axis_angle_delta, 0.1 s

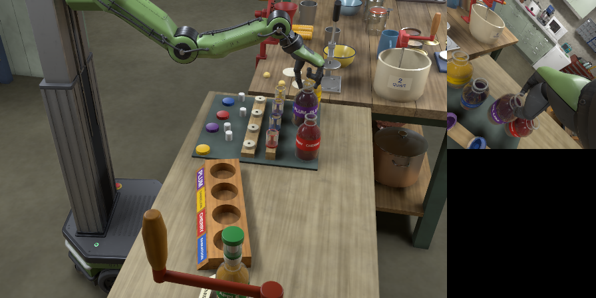R 716 -183 212, 0 -7 -100, 100 3 0, 18, tips 15 23 124, 16 68 126, 6 44 66, -10 41 58. Base. Camera 526 -1524 941, -5 81 -59, 100 5 -1

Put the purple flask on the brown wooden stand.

position: -1.6 -0.3 5.1; rotation: -1.00 -0.04 0.00 0.5; gripper: 0.3; thumb: 0.2 1.9 -0.5; index: 0.2 -2.0 -0.6; middle: 0.0 0.0 -0.2; ring: 0.0 0.0 0.0
base: 0.0 0.0 0.0
